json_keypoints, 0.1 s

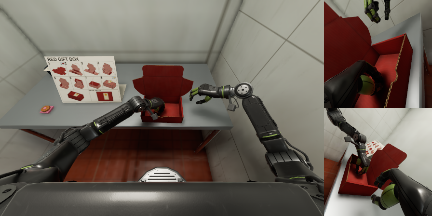R 493 -188 939, 18 36 -91, 42 81 41, 26, tips 15 26 124, 24 68 125, 7 67 125, -10 40 66, -21 39 60. L 501 11 820, 12 -12 -99, -68 71 -17, 3, tips 15 -38 125, 24 -56 126, 6 -56 125, -10 -40 66, -22 -39 59. Base. Head 0 54. Camera 92 -1 1406, 59 0 -80, 0 -100 0
{"right": {"points": [471.0, -231.6, 1048.5, 482.9, -206.7, 929.5, 502.1, -169.1, 948.3], "thumb": [14.9, 26.0, 123.9], "index": [23.9, 67.5, 125.1], "middle": [6.7, 66.9, 124.9], "ring": [-9.6, 40.2, 66.0], "little": [-21.1, 39.2, 59.6]}, "left": {"points": [487.4, 24.5, 938.5, 493.6, 18.7, 818.2, 509.2, 2.3, 822.0], "thumb": [14.9, -37.7, 125.0], "index": [23.9, -55.5, 125.8], "middle": [6.2, -55.8, 125.3], "ring": [-9.9, -40.4, 66.0], "little": [-21.5, -39.2, 59.5]}, "base": [0.0, 0.0, 0.000], "head": [0.000, 0.935]}

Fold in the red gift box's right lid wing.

{"right": {"points": [484.3, -251.2, 1056.9, 501.4, -223.6, 939.1, 524.2, -189.3, 959.4], "thumb": [15.0, 26.1, 123.9], "index": [23.9, 67.6, 125.0], "little": [-21.6, 39.3, 59.3]}, "left": {"points": [487.9, 25.5, 928.1, 493.1, 20.7, 807.7, 510.0, 3.1, 811.7], "thumb": [11.9, -35.8, 124.2], "middle": [6.2, -55.6, 125.2], "ring": [-9.9, -40.4, 65.5], "little": [-21.5, -38.8, 59.1]}, "base": [0.0, -0.1, 0.000]}
